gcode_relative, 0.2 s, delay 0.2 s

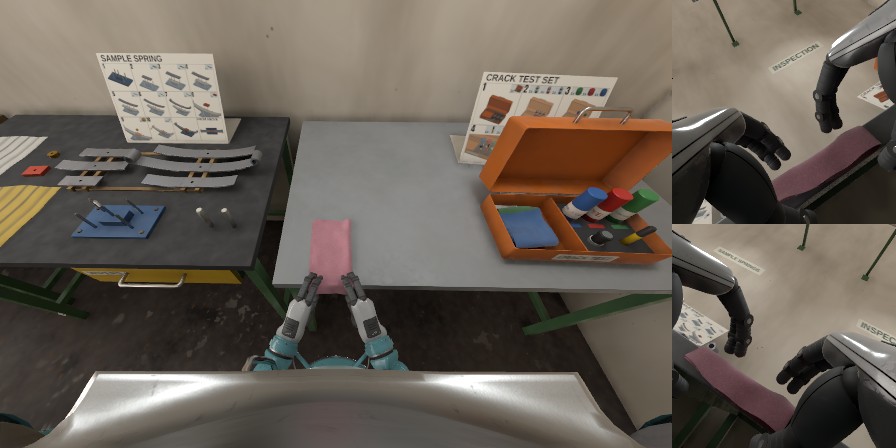R 333 -30 813, 83 34 -44, 43 10 90, 56, tips 15 11 124, 21 83 125, 4 83 125. L 334 52 812, 84 -35 -42, -41 10 -91, 56, tips 15 -12 124, 21 -83 125, 4 -82 125. Base. Head 0 54. Camera 126 0 1399, 58 0 -81, 0 -100 0

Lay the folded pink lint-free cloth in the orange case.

T1 G91 G1 X0.4 Y0.4 Z-0.3 A0.1 B-0.2 C0.1 S56.4
T2 G91 G1 X0.0 Y0.0 Z0.0 A0.0 B0.0 C0.0 S56.4
